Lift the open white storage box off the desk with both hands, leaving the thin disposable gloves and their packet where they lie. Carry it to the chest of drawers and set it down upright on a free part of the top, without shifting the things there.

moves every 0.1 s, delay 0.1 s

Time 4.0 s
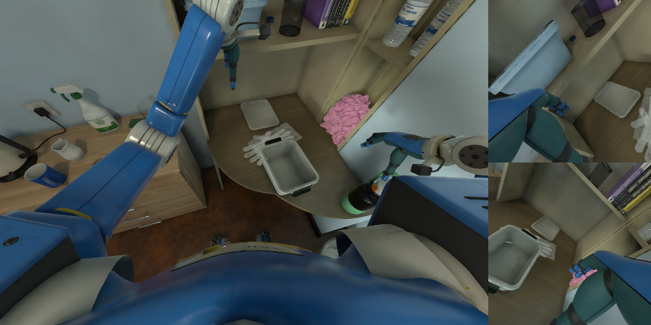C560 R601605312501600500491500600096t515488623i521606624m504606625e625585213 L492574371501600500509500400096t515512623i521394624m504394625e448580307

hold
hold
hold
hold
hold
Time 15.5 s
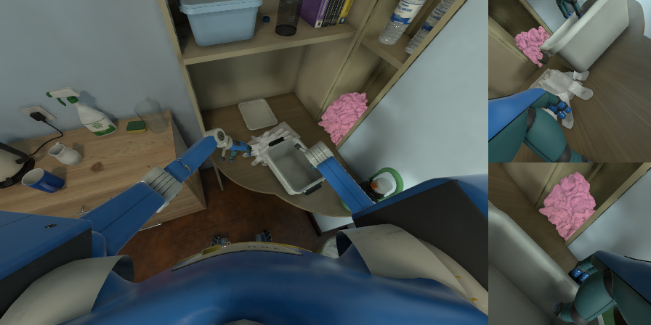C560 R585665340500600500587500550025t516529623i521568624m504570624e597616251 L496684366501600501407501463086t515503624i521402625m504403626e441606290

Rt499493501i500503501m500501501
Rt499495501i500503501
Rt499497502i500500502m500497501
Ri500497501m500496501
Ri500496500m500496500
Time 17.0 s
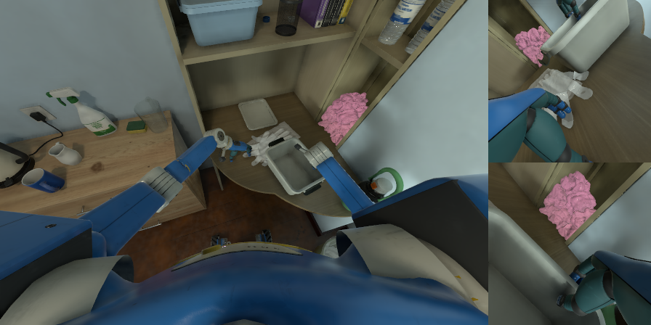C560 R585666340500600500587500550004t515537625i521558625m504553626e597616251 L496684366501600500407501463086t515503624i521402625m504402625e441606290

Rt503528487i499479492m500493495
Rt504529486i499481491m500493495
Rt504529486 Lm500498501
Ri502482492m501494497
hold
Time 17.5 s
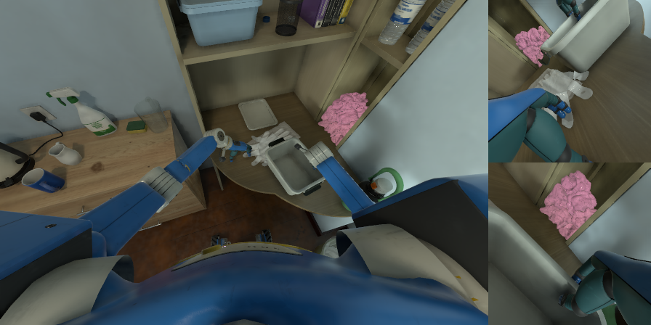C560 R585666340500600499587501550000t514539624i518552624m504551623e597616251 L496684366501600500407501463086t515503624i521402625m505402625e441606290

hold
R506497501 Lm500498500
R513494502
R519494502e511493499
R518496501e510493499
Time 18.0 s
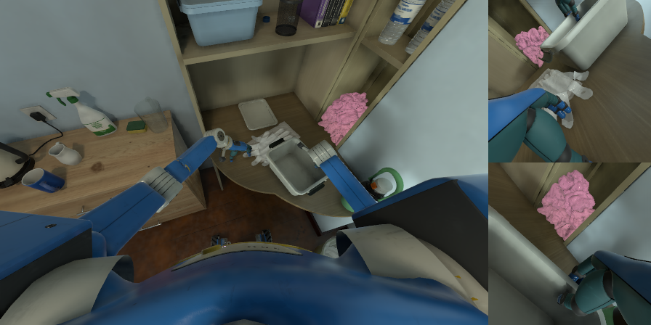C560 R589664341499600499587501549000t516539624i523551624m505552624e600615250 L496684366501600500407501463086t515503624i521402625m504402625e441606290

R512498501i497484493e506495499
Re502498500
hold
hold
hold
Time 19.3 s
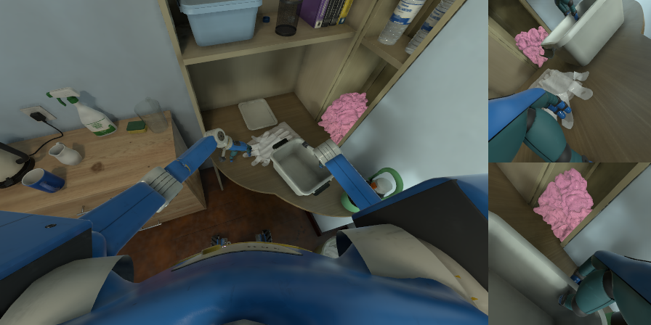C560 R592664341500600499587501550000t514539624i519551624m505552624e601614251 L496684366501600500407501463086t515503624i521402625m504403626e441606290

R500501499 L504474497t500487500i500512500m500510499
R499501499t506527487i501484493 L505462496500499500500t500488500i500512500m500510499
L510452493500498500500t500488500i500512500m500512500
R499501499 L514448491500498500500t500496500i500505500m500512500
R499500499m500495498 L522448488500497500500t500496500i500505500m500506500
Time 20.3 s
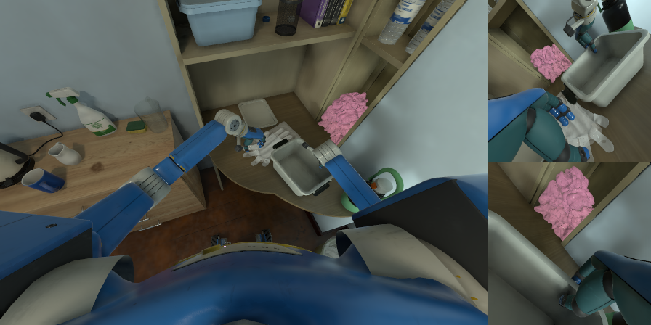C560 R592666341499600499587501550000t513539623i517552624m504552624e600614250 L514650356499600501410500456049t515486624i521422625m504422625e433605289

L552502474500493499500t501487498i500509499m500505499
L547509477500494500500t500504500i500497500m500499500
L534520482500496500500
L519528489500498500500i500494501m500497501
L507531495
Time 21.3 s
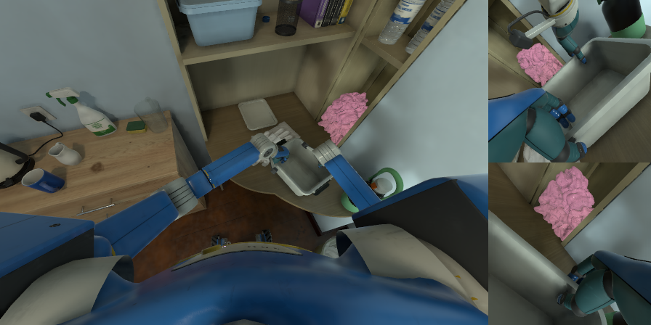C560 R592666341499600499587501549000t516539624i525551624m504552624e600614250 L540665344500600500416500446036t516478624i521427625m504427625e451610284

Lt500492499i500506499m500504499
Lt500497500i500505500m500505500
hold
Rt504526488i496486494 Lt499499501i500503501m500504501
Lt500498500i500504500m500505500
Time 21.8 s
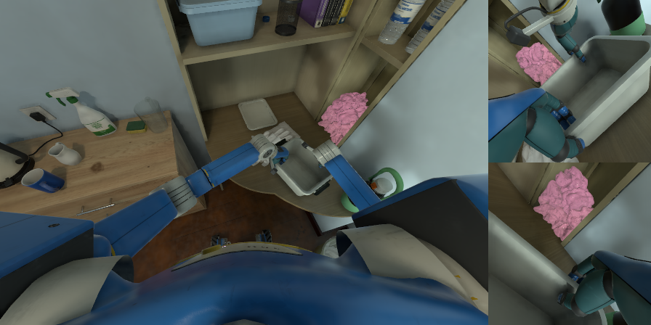C560 R592666341499600499587501549000t516540623i523552624m504553625e600614250 L540666344500600500416500446025t516473624i521434625m504433625e451609285

Lt500497500i500505500m500505500
Ri499483493 Lt500496500i500506500m500506500
Li500505500m500505500
Lt500496500i500506500m500505500
Ri494486494 Lt500501500i500506500m500506500
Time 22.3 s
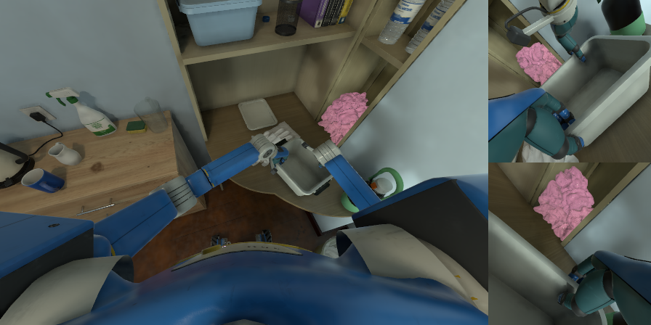C560 R592666341500600499587501549000t517539624i525552625m504553625e600614250 L540666344500600500416500446015t515470624i521441626m504440626e451609285

Li500506500m500505500
Ri495485493 Li500506500m500506500
R499499499i499482492m501494497 Lt500496499i500503499m500501499
L499498499500499500500t501487497i499508496m500503498
Ri495484493 Lt502477492i499513493m500505496
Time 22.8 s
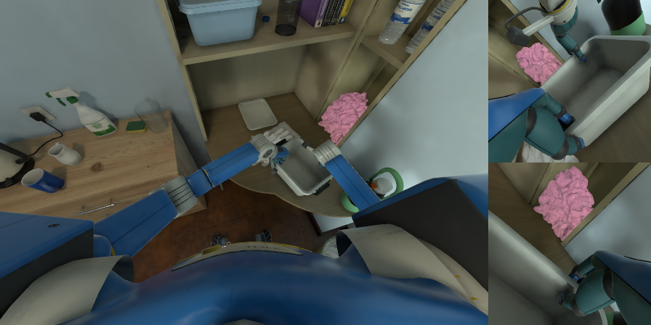C560 R592666341499600499587501549000t516540623i524552625m504553625e600614250 L540666344500600500416500446008t515470624i521448626m504447625e451609285

L499498499t503472489i498517491m500507496
hold
Li497517492m501507497
hold
Lt501476491
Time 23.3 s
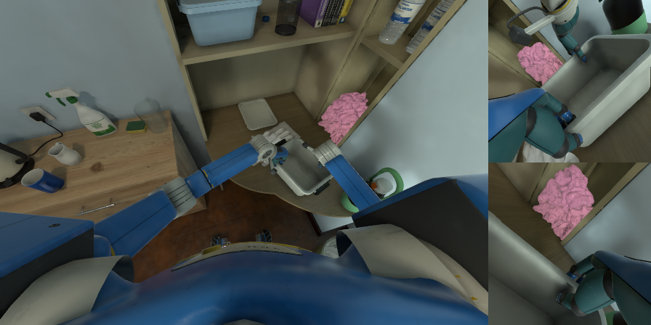C560 R592666341499600499587501549000t518539624i528552625m505553625e600614250 L539666344500600500417501445001t516465623i523449625m504448624e450610284

hold
R498494499i492483492 L500495499
R498488499 L500489499
R498478499 L500479499
R498468500 L498470498
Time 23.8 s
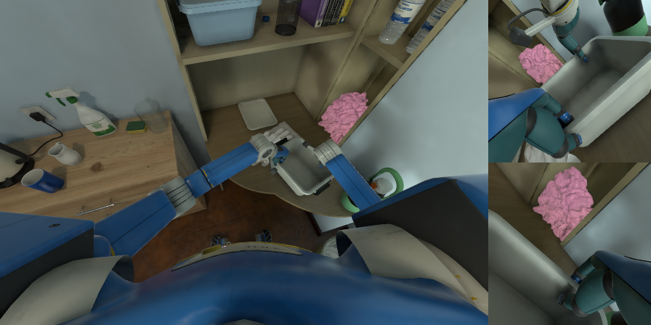C560 R592664341499600499587501549000t514540623i518553625m505553625e600614250 L540663344501600501416501445002t515465623i520448625m504448624e450610284

R492460502501497499500t508526488i502482492 L492462496499497501500
R483457506501493499500e506492514 L482458492499493501500
R471460509501488499500e504493519 L471462487499488501500
R461467512501484499500e500495523 L463468484499484501500t503477491i499518491m500508495e468502497
R454476513501482499500e494498524 L459477481499482502500e466502495
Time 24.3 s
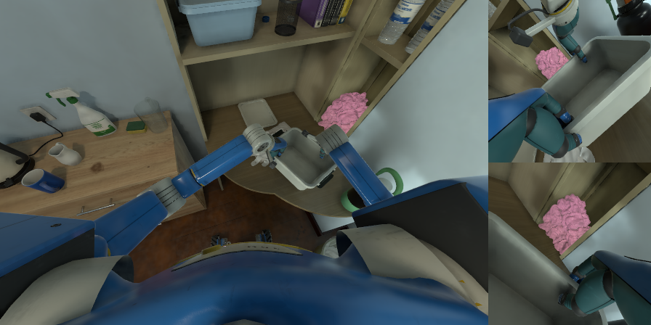C560 R582645345499600499579501561000t515540623i522553625m505553625e602611257 L530645340502600501425502434002t515465623i520448625m504448624e439611283

R451481515501481499500 L458481480499481502500
R450485515501481499500 L460487480498481501500e481513477
R450488514501481499500 L461490481498481501500e486516473
R450490513501481500500 L463492481499481501500
R449491512501481500500 L464492482499481502500
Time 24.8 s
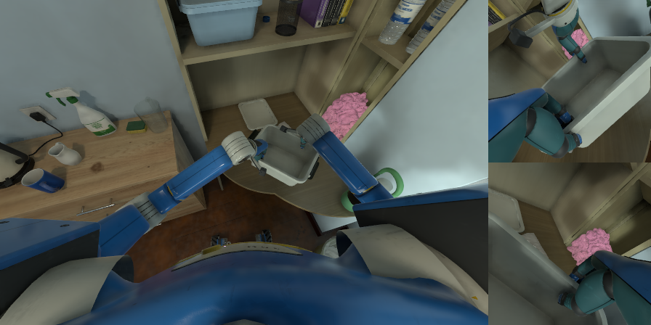C560 R561639352500600499559501581000t516540623i522553625m505553625e599611267 L513639332502600501447502415001t515465623i520448625m503448624e429615275

R448491512502481500500 L465493483498481502500
R448492511502481500500 L466493484498482501500
R448492510501481500500e482497524 L467493484498482501500
R448492509501482500500e481495525 L469493485499482501500
R449492509501483500500 L471493486499482501500
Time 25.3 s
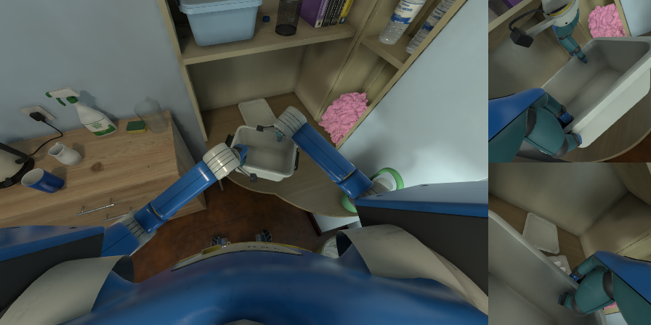C560 R536636358500600499530501595000t516540623i522553625m505553625e590611280 L496635325501600501475502403001t515465623i520448625m503448624e422620263

R448492508502483500500t506526488i497481491 L472494487498482501500
R452492507502484500500 L474494488498484501500
R458493505502486501500 L478495490498486501500
R467494504501489501500 L483496492499489501500
R477495502501492501500 L488497494498492501500
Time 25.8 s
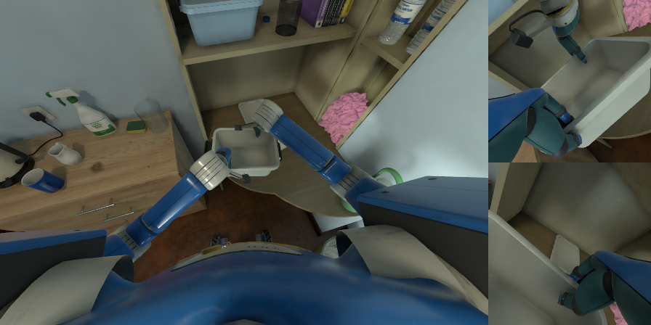C560 R514633363501600499505501600000t516540623i522553625m505553625e579608291 L484633320501600501502501400001t515465623i520448625m503448624e420622255

R487496501502495500500 L493498497498495500500
L497498498
R499498499
L501499499498500501500
hold
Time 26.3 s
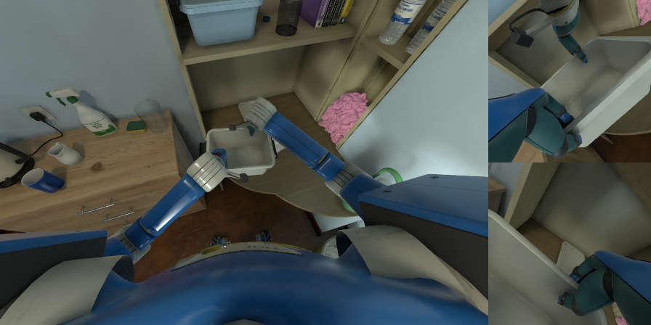C560 R509633363501600499499501600000t516539624i522553625m505553625e575608293 L481632319500600501508501400002t515465623i521448625m503448624e420623253

R500498499502500501500 L500499499
L500499499498500500500
hold
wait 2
R500497498
hold
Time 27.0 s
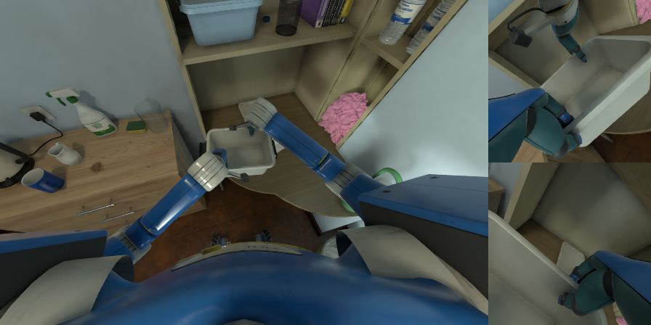C560 R509633363500600500499500600000t516539624i522553625m505553625e575608293 L481633319500600501508501400002t515465623i521448625m503448624e420623254

hold
R500498498
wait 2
B500501500
Rt507526488i497481490m500495498 B501505501
L500499499 B503513504
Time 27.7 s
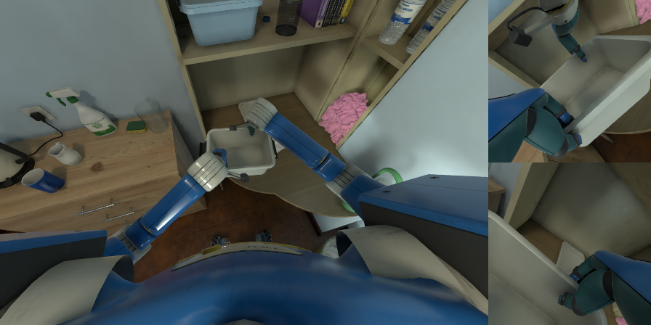C560 R509632363500600500499500600000t516540624i522552625m505553625e575608293 L481632319500600501508501400002t515465623i521448625m503448624e419623254

B505523507
B506533509
B508542511
B510549514
B511556516
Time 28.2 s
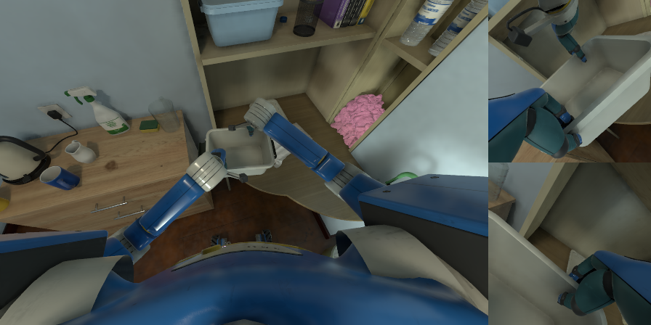C560 R507632363500600500499500600000t516540624i523552624m505553625e576608292 L479632319499600501508501400002t515465623i521448625m503448624e420623253

B511560517
B512565519
B513568520
B514571521
B514571520
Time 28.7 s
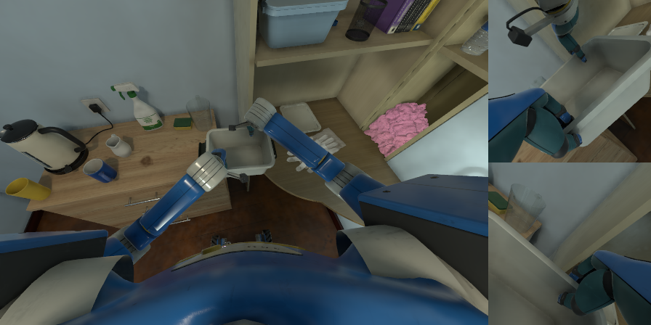C560 R508632363500600500499500600000t516540624i523552624m505553625e578608292 L480633319500600501508501400002t515465623i521448625m503448624e423623253

B513570520
B512566519
B512563519
B511558517
B510552515
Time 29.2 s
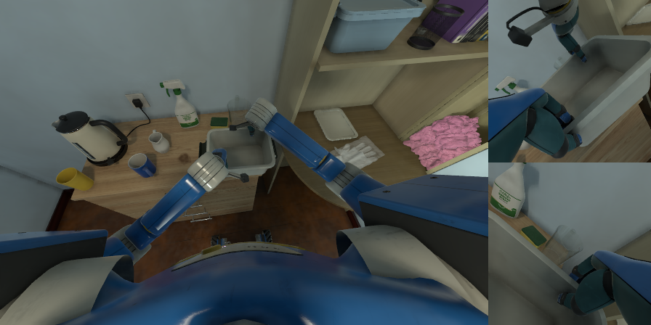C560 R509632363501600500499500600000t516540624i523552624m505553625e580608292 L482633319500600501508501400002t515465623i521448625m503448624e425623254

B509544512
B507536510
B505527508
B503517505
hold
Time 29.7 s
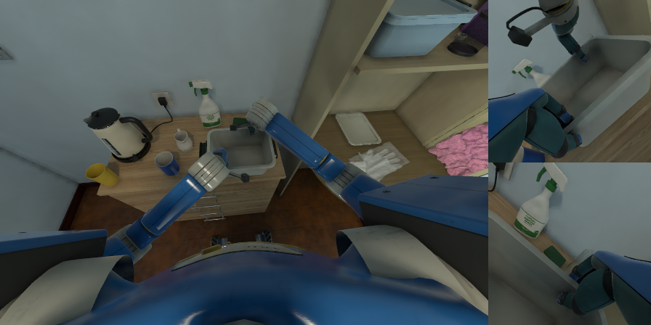C560 R510632363501600500499500600000t516540624i523552624m505553625e579608292 L483633319500600501508501400002t515465623i521448625m503448624e424623254

hold
hold
R502500505501500500500i496480490 L502500505499500501500 B500501500
R497501512 L497502512
R492504522 L492505522
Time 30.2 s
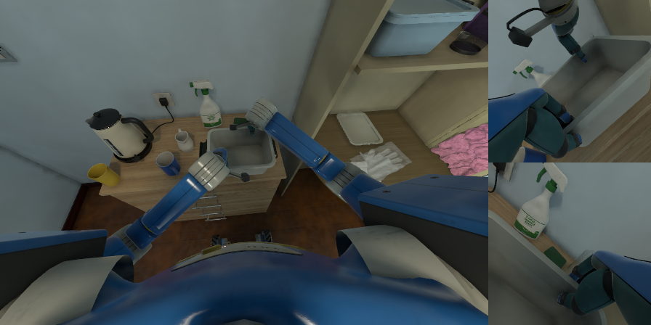C560 R508633365500600500499500600000t516540624i522552624m505553625e574608293 L481633320499600501508501400002t515465623i521448625m503448624e419623254

R491508530 L491509530
R492515536 L493516535498500499500
R494522536 L494523536
R496527526 L496528526
R498528515502499501500 L498529515
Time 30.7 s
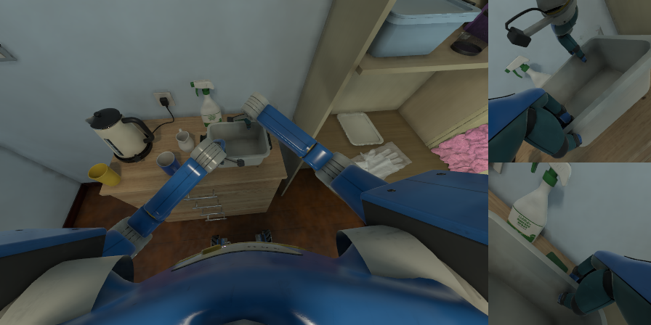C560 R506641380501600499499501600000t516540623i522552624m505553625e568604299 L478641336500600500508501400002t515465623i521448625m503448624e420621258

R500524505 L499524504e498501497
R500516500 L500517500e498500497
R500508498 L500509498e499500499
hold
hold
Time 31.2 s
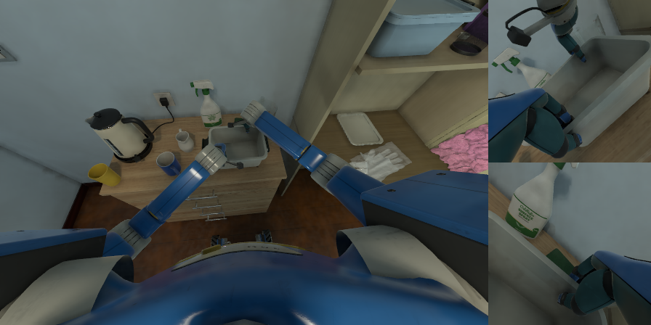C560 R505650383501600500498500600000t516540624i522552624m505553625e565605299 L478651338500600501508501400002t515465623i521448625m503448624e420621257

hold
Lt502478491m501509495
L500498499
R501497499
R502497499 L501498500
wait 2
R500498499
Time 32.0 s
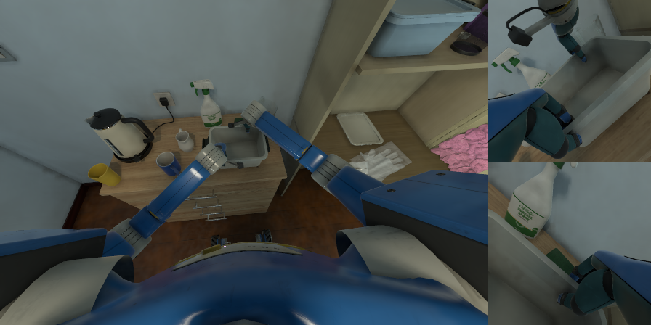C560 R506650383501600500498500600000t516540624i522552624m505553625e565606298 L478650338500600501508501400002t515465623i520448625m503448623e420621257

hold
hold
R500501499 L500502498
R500504499 L500505498
R500506499 L500507499
R500505499 L500506499
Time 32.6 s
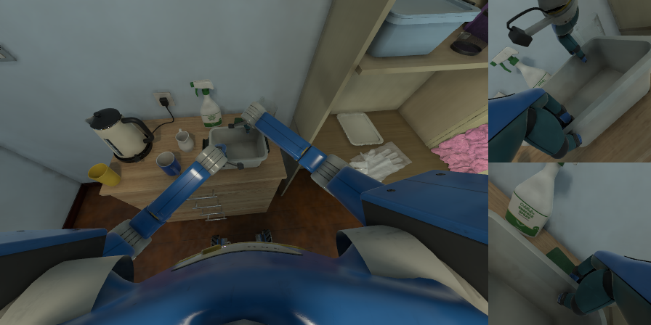C560 R506652383501600500498500600000t516540624i522552624m505553625e565606298 L478652338500600501508501400002t515465623i520448625m503448623e420621257

R500505499 L500505499
R500504499 L500504498
L500502499
hold
L500501499
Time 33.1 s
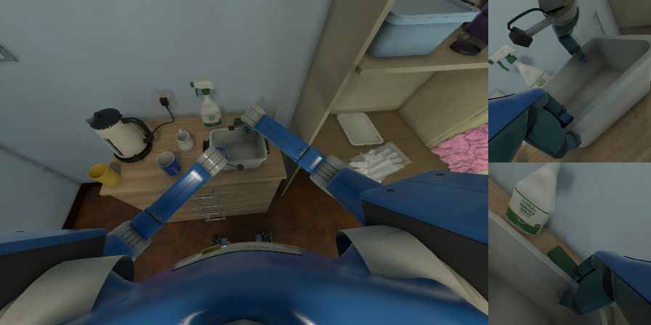C560 R506654383501600500498500600000t516540624i522552624m505553625e564606298 L478654339500600501508501400001t515464623i520448625m503448623e420622256

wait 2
R500500499500500500500t503513495i498490496m500497499 L500501499500499500500t501489497i500509496m501505498
Rt500499500i500499500m500499500 Lt501500500i500501500m500501500
Rt500498500i500502500m500502500 L500501499499500500500t500502500i500498500m500498500
Rt501496500i501504500m500504500 Lt500503500i500496500m499496500
Rt500490500i500511500m500512500 Lt500510500i500482500m499486500
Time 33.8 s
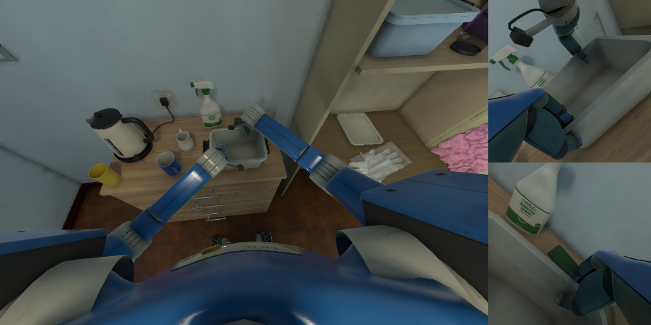C560 R506654383501600499498501600001t516537624i522554625m505553625e564606298 L478654339500600502508502400004t515467623i521447625m503447624e420622256

Rt500480500i500519500m500517500 Lt500518501i500478499m500481501
Rt499485500m500516500 Lt500512501i500483500m501484501
Rt499492500i499509500m500509500 Lt500504501i500493500
Ri499503501 Lm501497501
hold
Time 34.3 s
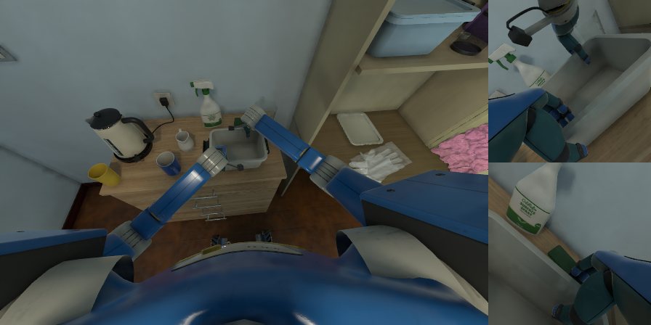C560 R506654383501600500498501600037t515520624i522572625m505572625e564606298 L478655338500600501508501400040t515481624i521426625m503427625e420622256

R501496499 L500496499
R501491499 L500491499
R500482499 L500483499
R500474499 L500474499
R500464498e506491509 L500464498
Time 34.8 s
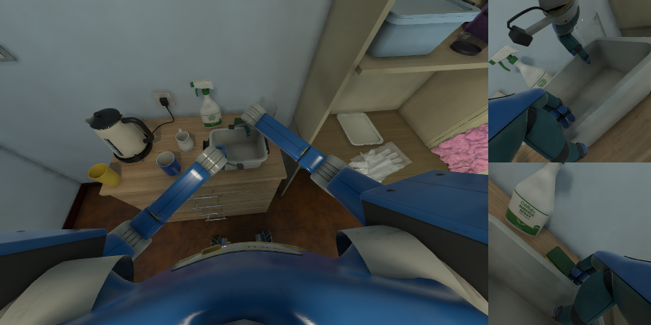C560 R506652383501600500498500600038t515520624i521573626m505573625e565606298 L478652338500600501508501400038t515479624i521426625m504426625e420622257

R501457496e507489510 L501457496e500494517
R501455489e508491507 L502455488
R502458477e510497500 L502458477
R503465465500500500500e513502494 L503465465
R505474458e514506489 L504474458
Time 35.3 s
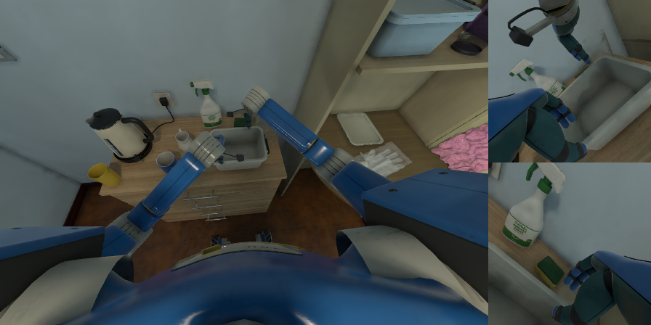C560 R506631377500600500498500600038t515520624i521573626m505573625e570603300 L478631332500600501508501400038t515479624i521426625m504426625e420620261

R505483458e513508488 L505483458
R504490463 L504491463
R503495472 L503495472
R502497481 L502497480
R501498487 L501498488
